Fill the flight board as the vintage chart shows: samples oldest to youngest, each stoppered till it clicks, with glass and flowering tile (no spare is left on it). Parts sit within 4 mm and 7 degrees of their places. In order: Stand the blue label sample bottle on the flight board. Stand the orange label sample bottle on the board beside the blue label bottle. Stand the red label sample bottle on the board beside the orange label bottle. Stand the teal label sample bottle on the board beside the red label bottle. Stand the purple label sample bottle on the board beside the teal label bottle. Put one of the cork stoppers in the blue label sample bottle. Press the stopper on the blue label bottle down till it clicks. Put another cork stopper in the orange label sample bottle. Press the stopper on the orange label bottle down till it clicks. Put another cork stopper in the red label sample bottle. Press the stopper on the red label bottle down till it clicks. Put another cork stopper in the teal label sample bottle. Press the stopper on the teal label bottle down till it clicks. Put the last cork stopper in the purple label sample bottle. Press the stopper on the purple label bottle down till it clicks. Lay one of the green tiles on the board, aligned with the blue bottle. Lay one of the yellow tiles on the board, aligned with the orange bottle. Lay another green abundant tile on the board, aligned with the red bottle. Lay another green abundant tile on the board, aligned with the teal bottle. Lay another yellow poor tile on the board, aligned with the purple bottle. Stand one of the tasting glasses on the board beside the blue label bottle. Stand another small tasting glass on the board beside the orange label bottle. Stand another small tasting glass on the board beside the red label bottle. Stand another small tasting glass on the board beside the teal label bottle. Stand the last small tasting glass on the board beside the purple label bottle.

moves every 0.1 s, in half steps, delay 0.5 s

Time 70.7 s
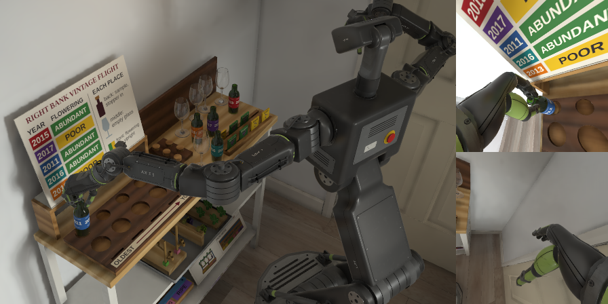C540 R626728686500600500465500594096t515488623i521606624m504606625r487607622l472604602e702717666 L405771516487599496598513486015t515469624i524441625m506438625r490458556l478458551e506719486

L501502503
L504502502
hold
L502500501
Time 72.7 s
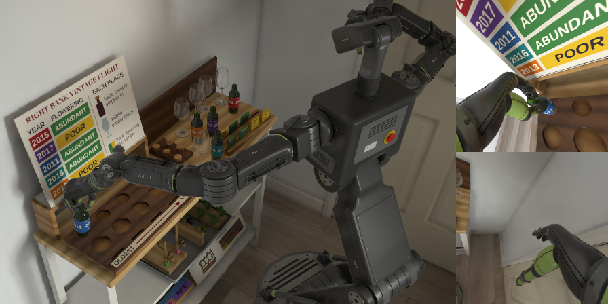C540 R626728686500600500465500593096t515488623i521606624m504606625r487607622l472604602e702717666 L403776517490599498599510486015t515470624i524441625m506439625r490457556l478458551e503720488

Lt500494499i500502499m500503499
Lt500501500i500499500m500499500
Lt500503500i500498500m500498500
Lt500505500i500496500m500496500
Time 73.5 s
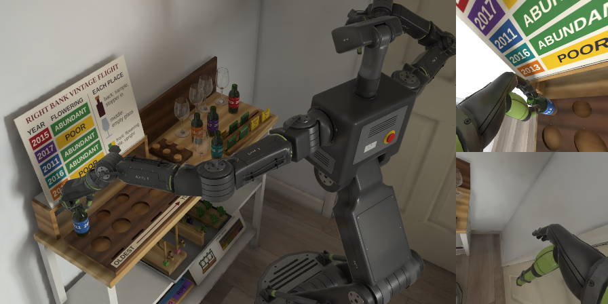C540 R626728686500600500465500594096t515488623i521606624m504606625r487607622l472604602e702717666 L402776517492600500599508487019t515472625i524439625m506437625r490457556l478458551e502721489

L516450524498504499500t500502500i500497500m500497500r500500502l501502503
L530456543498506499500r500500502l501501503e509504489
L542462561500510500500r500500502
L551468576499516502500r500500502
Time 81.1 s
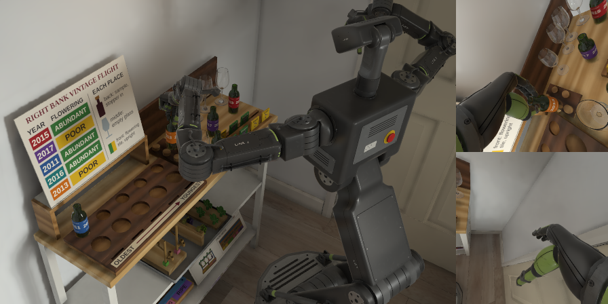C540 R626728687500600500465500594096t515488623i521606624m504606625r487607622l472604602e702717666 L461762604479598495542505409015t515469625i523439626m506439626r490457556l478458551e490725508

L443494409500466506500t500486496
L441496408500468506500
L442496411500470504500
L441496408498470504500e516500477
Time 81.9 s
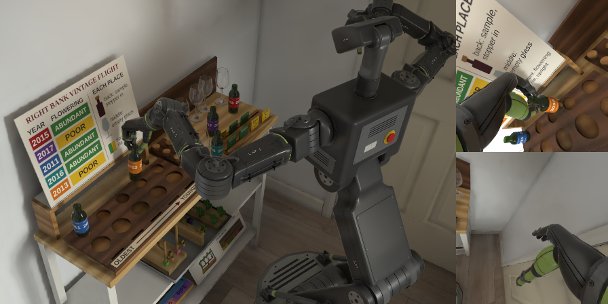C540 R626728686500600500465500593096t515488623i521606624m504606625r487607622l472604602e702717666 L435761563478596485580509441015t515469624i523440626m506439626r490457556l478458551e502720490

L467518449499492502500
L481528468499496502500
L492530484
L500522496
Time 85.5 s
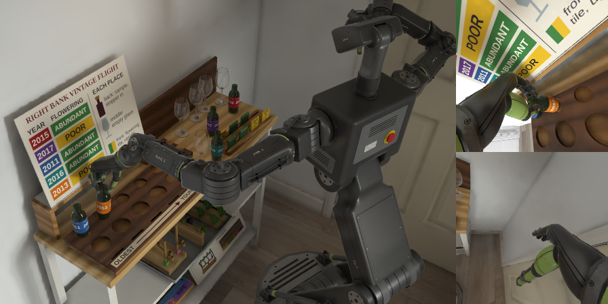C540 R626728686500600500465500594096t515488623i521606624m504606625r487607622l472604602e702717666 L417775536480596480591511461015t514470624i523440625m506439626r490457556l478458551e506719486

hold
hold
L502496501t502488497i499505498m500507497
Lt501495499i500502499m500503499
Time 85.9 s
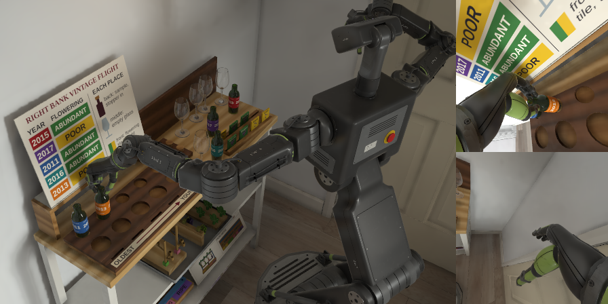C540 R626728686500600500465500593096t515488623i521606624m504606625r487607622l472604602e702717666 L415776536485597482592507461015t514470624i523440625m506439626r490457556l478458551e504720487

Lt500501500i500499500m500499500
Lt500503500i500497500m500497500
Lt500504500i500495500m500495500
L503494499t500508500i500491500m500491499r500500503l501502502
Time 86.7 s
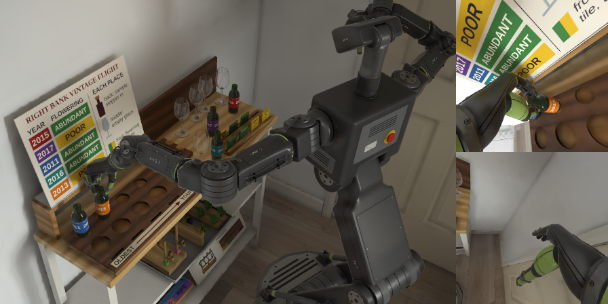C540 R626728686500600500465500594096t515488623i521606624m504606625r487607622l472604602e702717666 L415775536485597483592507461021t514473625i523437625m506436626r490457556l478458551e504720487

L531458546501500498500r500500502l500500502
L543464564r500500502
L551470576501498498500m500499500
L558474583r500501501l500500501
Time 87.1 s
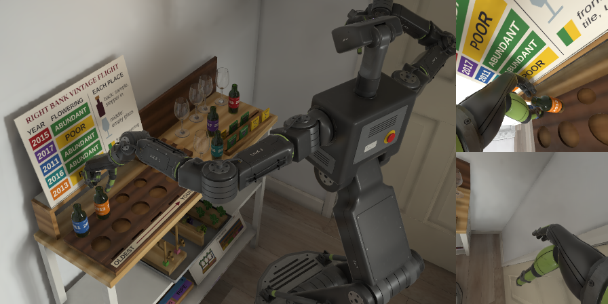C540 R626728686500600500465500594096t515488623i521606624m504606625r487607622l472604602e702717666 L415769536485597483592507461032t515477625i523430625m506430625r490459563l479460556e504719487

L560480588503498499500r500501501
L560482590503498497500
L560484588503498497500l501500501
L560486588503498499500
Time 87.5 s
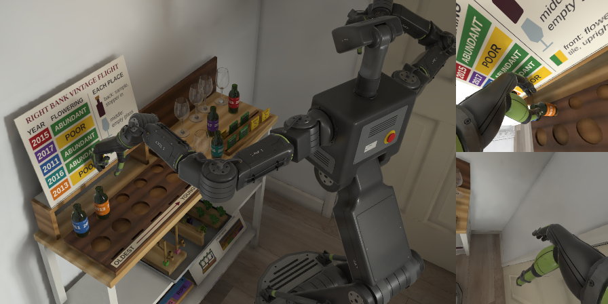C540 R626728686500600500465500594096t515488623i521606624m504606625r487607622l472604602e702717666 L424762549486598483592507462036t515479625i523427625m507427625r490459565l478460558e503720489

L560488588503496499500
L560490588503496497500
Re498500499 L561492591503498497500e466506570
L561492591503498497500
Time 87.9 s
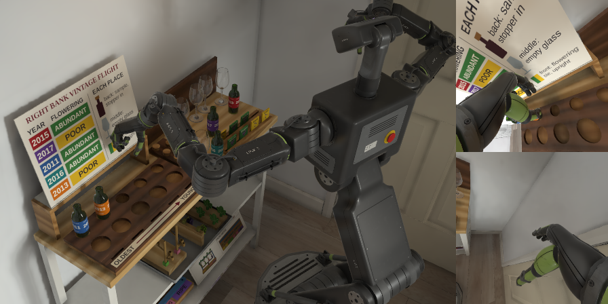C540 R626728686500600500465500594096t515488623i521606624m504606625r487607622l472604602e702717666 L437758568487598485593507463037t515479625i523427625m506427625r490460566l478460559e497722496

L560492588505496498500
L561494587505496498500
L561496587503498497500
L561496587503498497500
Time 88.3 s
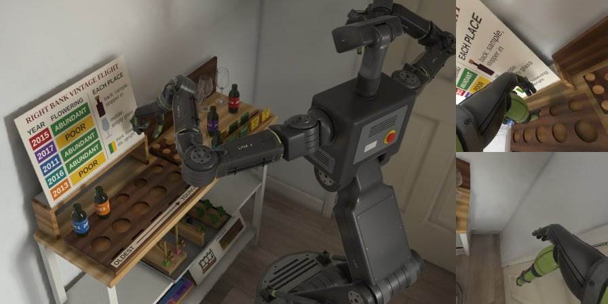C540 R626728686500600500465500594096t515488623i521606624m504606625r487607622l472604602e702717666 L450756588489599487594506466037t515479625i523427625m506427625r490460566l479460560e489724510

L561498587503496497500e492498596
L563500587505496498500
L563500587505496498500
L561502587505496498500
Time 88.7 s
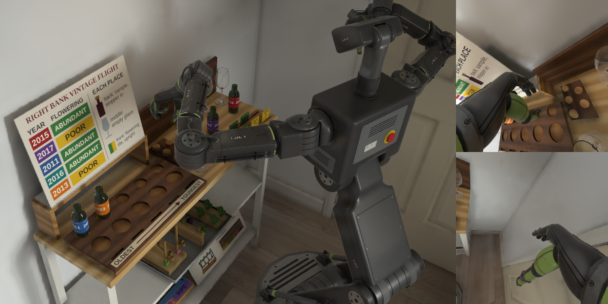C540 R626728687500600500465500594096t515488623i521606624m504606625r487607622l472604602e702717666 L463755607491599490595506468037t515479625i523427625m506427625r490460566l479460560e484726529

L560504588505498498500e517480594
Re500498500 L559504588503498497500e524460588
L559504586505496498500e530474589
L560508584e539494592
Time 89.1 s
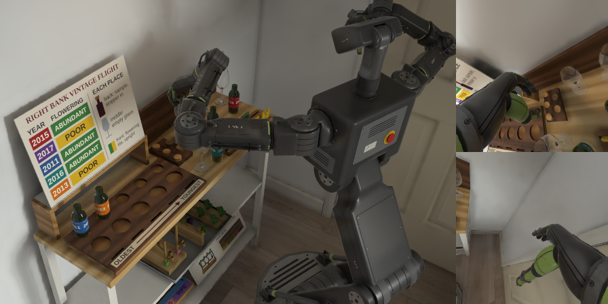C540 R626728687500600500465500594096t515488623i521606624m504606625r487607622l472604602e702717666 L477755627493600493596505471037t515479625i523427625m506427625r490460566l479460560e484726550

Re500502500 L560510584503498499500e543502590
L558510583505498498500e551502589
L559510586
L558516583504498500500
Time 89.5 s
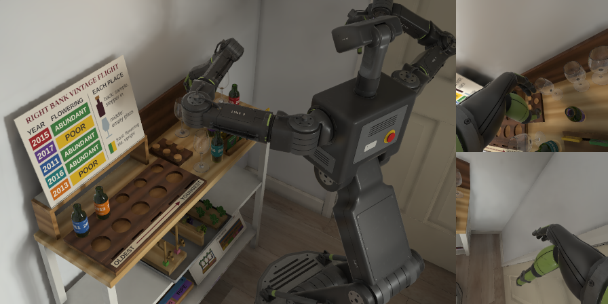C540 R626728687500600500465500594096t515488623i521606624m504606625r487607622l472604602e702717666 L490756647495600496596504474037t515479625i523427625m506427625r490460566l479460560e489721571

L558516583504498500500
L555520580503498499500
L548524570503498499500
L539526556e565504547
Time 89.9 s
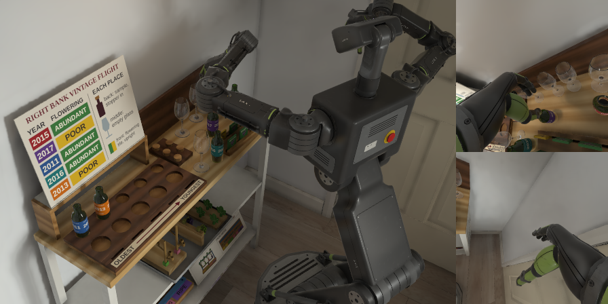C540 R627729687500600500465500594096t515488623i521606624m504606625r487607622l472604602e702717666 L503759666496600498597503476037t515479625i523427625m506427625r490460566l479460560e500722590

L526528537
L515526521
L506518507
hold
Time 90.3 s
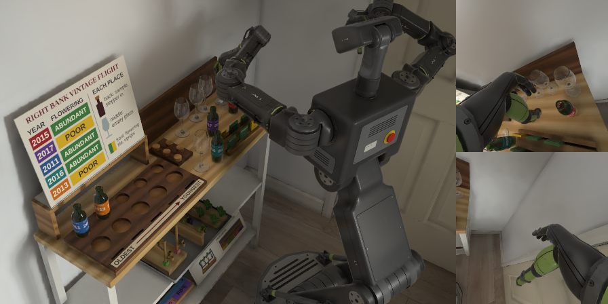C540 R627728687500600500465500594096t515488623i521606624m504606625r487607622l472604602e702717666 L516764684497600499597502478037t515479625i523427625m506427625r490460566l479460560e516724605

hold
hold
hold
L498498495
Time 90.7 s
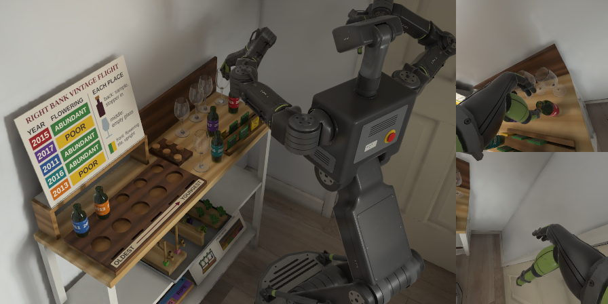C540 R627729687500600500465500594096t515488623i521606624m504606625r487607622l472604602e702717666 L520770690497600500597503478037t515479625i523427625m506427625r490460566l479460560e523725610

L497500492
hold
hold
hold
L502506494
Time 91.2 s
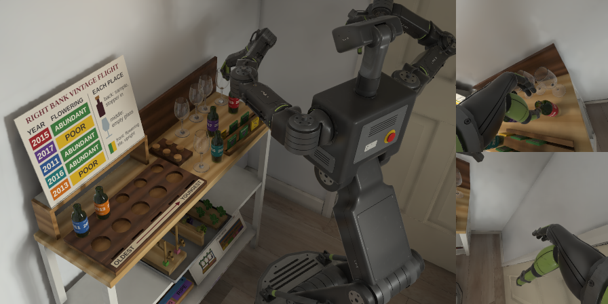C540 R627728687500600500465500593096t515488623i521606624m504606625r487607622l472604602e702717666 L520770690497600500597503477037t515479625i523427625m506427625r490460566l479460560e523725610

L504514491
L504524491
L500530494t500494500i500505500m500505500
L500530496
L499526497t500494500i500505500m500505500
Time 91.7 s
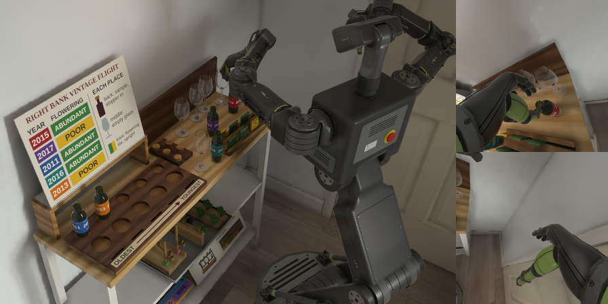C540 R627728687500600500465500594096t515488623i521606624m504606625r487607622l472604602e702717666 L519770690497600500597503478037t515479625i523427625m506427625r490460566l479460560e522726609

L501518498t500495500i500505500m500505500
L502508496t500495500i500505500m500505500
L500500496t500495500i500505500m500505500
Lt500497500i500505500m500505500
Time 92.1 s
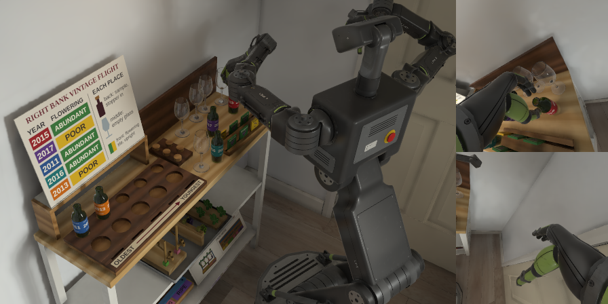C540 R627728687500600500465500594096t515488623i521606624m504606625r487607622l472604602e702717666 L520776689497600500597503478031t515476625i524430625m506429625r490460566l479460560e522730609

Lt500500499i500505500m500501500
Lt500495498i500501499m500502499
Lt501488497i499502499m500503498r500499498l500500498
Lt501485496i499504498m500505498r500500497
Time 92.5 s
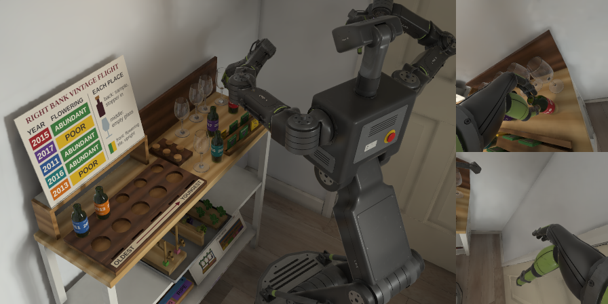C540 R627728687500600500465500593096t515488623i521606624m504606625r487607622l472604602e702717666 L520780689497600500597503478019t515470625i524436625m506436625r490460566l479460560e522731609

Ll500500497
Li499506498m499506498r500500497
Lr500500497l501500498
L499498497r500500497l501499498
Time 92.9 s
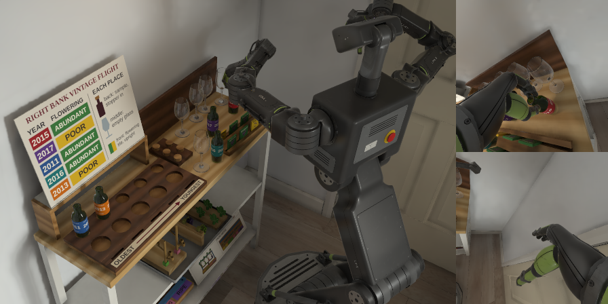C540 R627728687500600500465500594096t515488623i521606624m504606625r487607622l472604602e702717666 L520780689497600500597503478017t515470624i524438625m506437625r490460566l479460559e522731609

L499496497i499506498m500507497r500500497l501499498
L497484492t502487496i499507498l500500498
L493468486r500499497l500500498
L485452474l500500498
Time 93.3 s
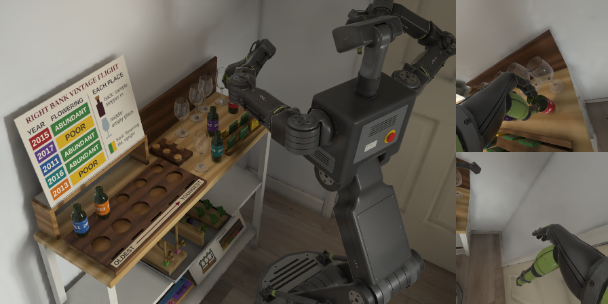C540 R627728687500600500465500593096t515488623i521606624m504606625r487607622l472604602e702717666 L520780689497600500597503478015t515468624i524438625m506437625r490460562l479460556e522731609

L475442461
L467432449e451464466
L461424442t501487496r499499499l500499499
L460420440500500500500
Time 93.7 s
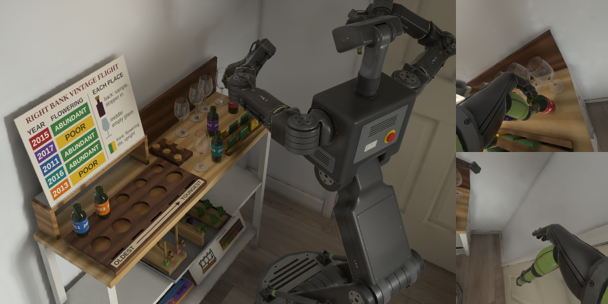C540 R627729687500600500465500594096t515488623i521606624m504606625r487607622l472604602e702717666 L520778688497600500597503478015t515468624i524438625m506437625r491460559l479460554e520730608

L461420438e455452453
L461420438499500502500r500498499l500499499e461426449
L458422435e463418439
L454432429e465428433
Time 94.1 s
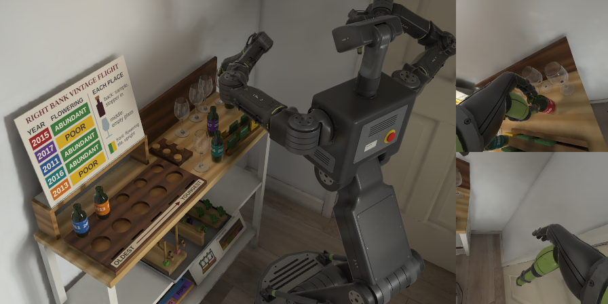C540 R627728687500600500465500593096t515488623i521606624m504606625r487607622l472604602e702716666 L514765680497600500597503478015t515468624i524438625m506437625r491459557l479460552e510723600

L449446424497500501500e468438426
L445470418e464468420
L443488413e460492414
L442504411499500502500e463506413
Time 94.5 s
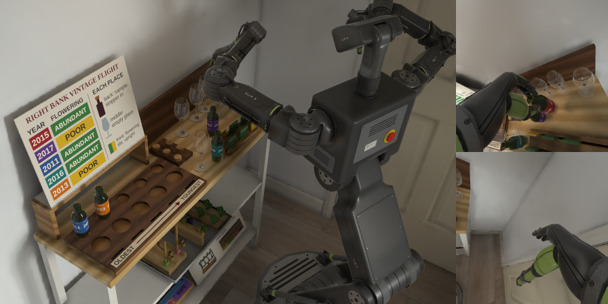C540 R627729687500600500465500594096t515488623i521606624m504606625r487607622l472604602e702717666 L505749667496600501597504477015t515468624i524438625m506437625r490457556l478458551e500710588

L442514411498500504500
L444518411
L444518411497500501500
L443518413497500503500
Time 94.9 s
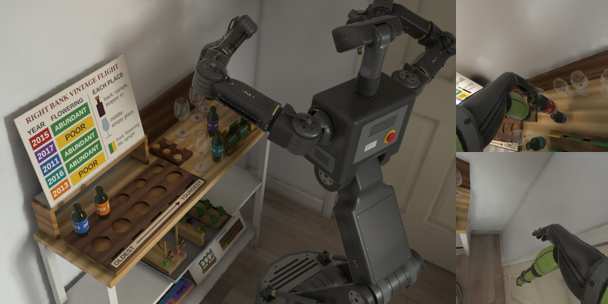C540 R627728687500600500465500593096t515488623i521606624m504606625r487607622l472604602e702716666 L494740650495600500597505477015t515468624i524438625m506437625r490457556l478458551e492702570

L441520412
L444520411499498502500e498522406
L444520411498498504500e505522406
L443518413
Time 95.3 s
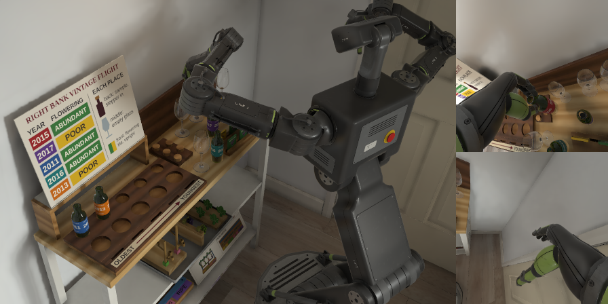C540 R626728687500600500465500593096t515488623i521606624m504606625r487607622l472604602e702717666 L481744631493600499597507477015t515468624i524438625m506437625r490457556l478458551e485706550

L444520411499500502500
L446520412499500502500
L446518412498500504500
L445518414
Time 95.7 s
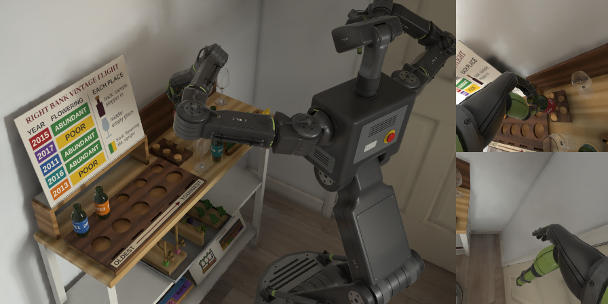C540 R626728687500600500465500593096t515488623i521606624m504606625r487607622l472604602e702717666 L468748612491600498597508478015t515468624i524438625m506437625r490457556l478458551e485712529

L445518414
L445518414498500504500
L445520414
L447520415
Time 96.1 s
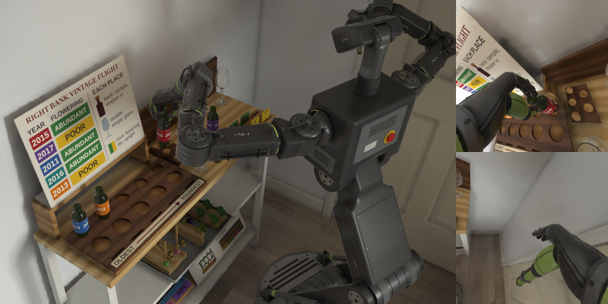C540 R626728687500600500465500593096t515488623i521606624m504606625r487607622l472604602e702717666 L456754593490599497597509477015t515468624i524438625m506437625r490457556l478458551e489719510

L450520418
L456520429499500502500
L463522443
L477528462
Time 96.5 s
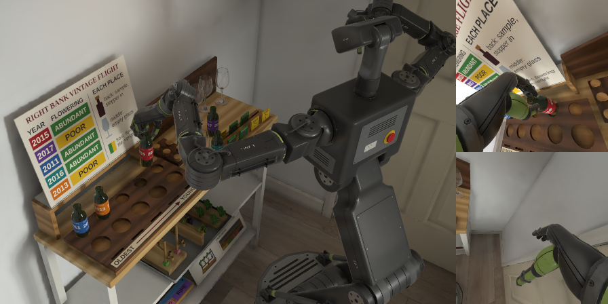C540 R626728686500600500465500593096t515488623i521606624m504606625r487607622l472604602e702717666 L443758575488599496597511477015t515468624i524438625m506437625r490457556l478458551e497723496

L488530477e510508491
L498524490e503506497
L501516498e503504497
L502508501
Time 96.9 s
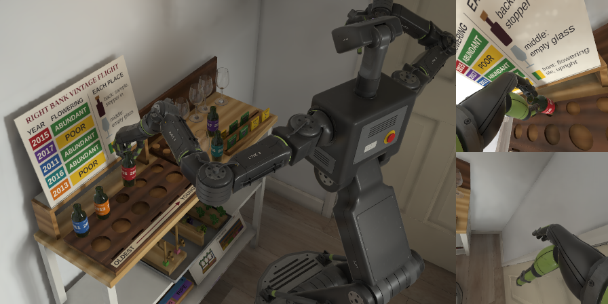C540 R626728686500600500465500593096t515488623i521606624m504606625r487607622l472604602e702717666 L432764558487599496597511477015t515468624i524438625m506437625r490457556l478458551e503725489

hold
L504496502
hold
hold
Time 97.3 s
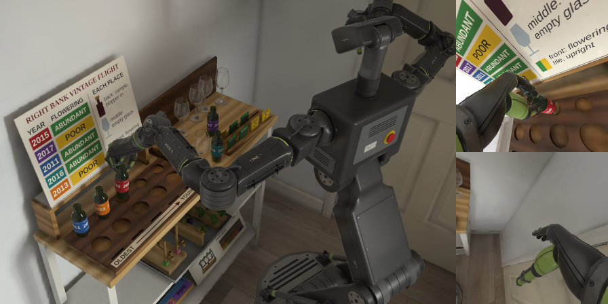C540 R626728686500600500465500593096t515488623i521606624m504606625r487607622l472604602e702717666 L429770554487599496597511477015t515468624i524438625m506437625r490457556l478458551e504726487

hold
L504496502
L503496503
Lt500487496
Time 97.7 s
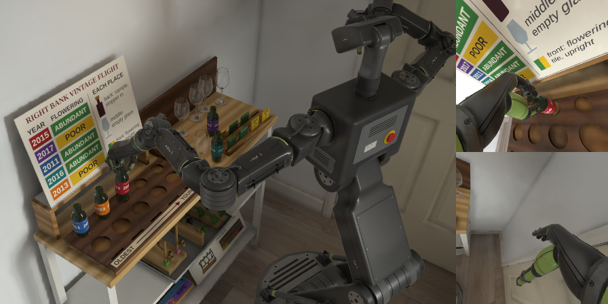C540 R626728686500600500465500593096t515488623i521606624m504606625r487607622l472604602e702717666 L429771554487599496597512477015t515468624i524438625m506437625r490457556l478458551e504726487

hold
hold
hold
hold
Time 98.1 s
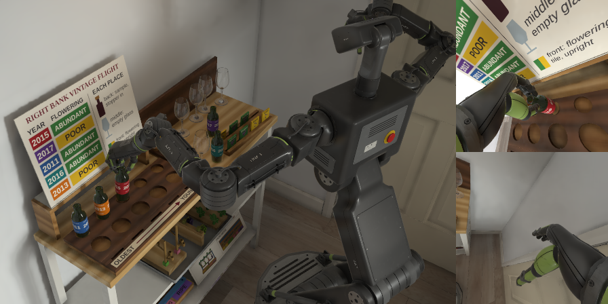C540 R626728686500600500465500594096t515488623i521606624m504606625r487607622l472604602e702717666 L429771554487599496597512477015t515468624i524438625m506437625r490457556l478458551e504726487

L503498499
L501500498
hold
L500498500
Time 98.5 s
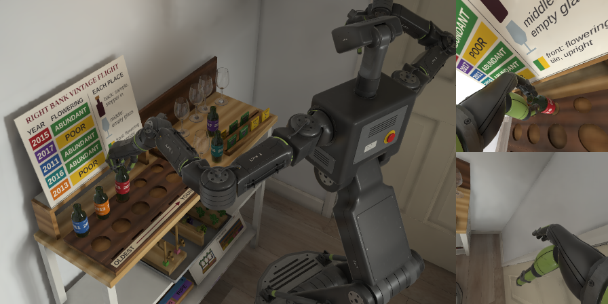C540 R626728686500600500465500594096t515488623i521606624m504606625r487607622l472604602e702717666 L429771554487599496597512477015t514468624i524438625m506437625r490457556l478458551e504726488

L502500501
L504502500
L504502500
L504502500t502488497i499507498
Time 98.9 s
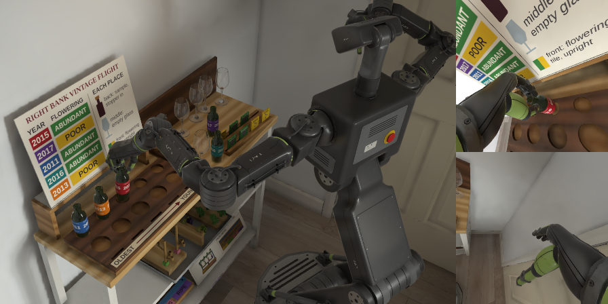C540 R626728686500600500465500594096t515488623i521606624m504606625r487607622l472604602e702717666 L429772554487599496597512477015t514468624i524438625m506437625r490457556l478458551e504726488

L502500501
L498500499
L496500498
hold
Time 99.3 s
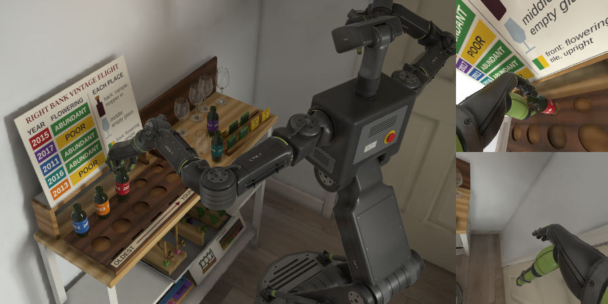C540 R626728686500600500465500594096t515488623i521606624m504606625r487607622l472604602e702717666 L429773554487599496597512477015t514468624i524438625m506437625r490457556l478458551e504726487

L504498500
L510498502
L512498503
L508498501
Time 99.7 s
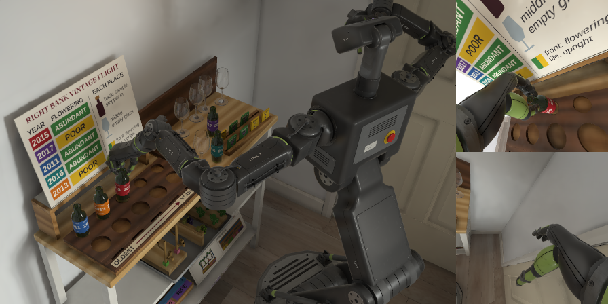C540 R626728686500600500465500594096t515488623i521606624m504606625r487607622l472604602e702717666 L429774554487599496597512477015t514468624i524439625m506438625r490457556l478458551e504726488

L501500498501500498500
L494500498502500496500
L492500499502500494500
L492500499502500494500
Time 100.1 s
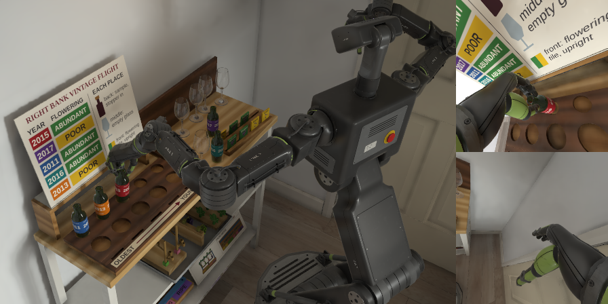C540 R626728686500600500465500594096t515488623i521606624m504606625r487607622l472604602e702717666 L429774554487599496597512477015t514468624i524439625m506438625r490457556l478458551e504726487

L493500497504500495500
hold
hold
L502496501
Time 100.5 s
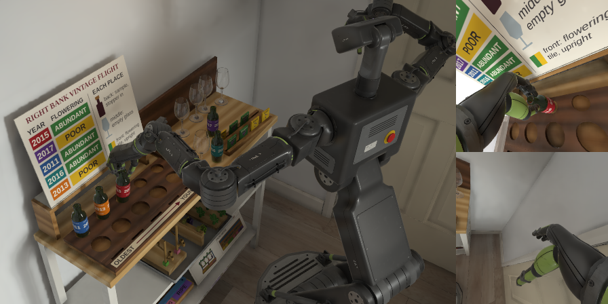C540 R626728686500600500465500593096t515488623i521606624m504606625r487607622l472604602e702717666 L429775554489599496597510477015t514468624i524439625m506438625r490457556l478458551e503726488

Lt503487496
Lt502490497i499505498m500505498
Lt500497499i500502499m500502499
Lt499501500i500499500m500499500
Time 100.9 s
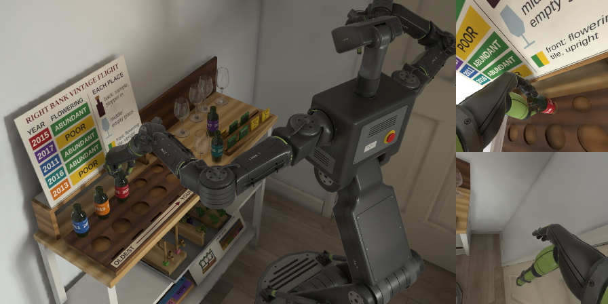C540 R626728686500600500465500593096t515488623i521606624m504606625r487607622l472604602e702717666 L427776554492600498597507477015t514468624i524439625m506438625r490457556l478458551e503726488

Lt499503500i500497500m500497500
Lt500505500i500495500m500495500
L503496499t500507500i500493500m500492500r500502504l500502503
L503494499t501505500m500495500l500501503
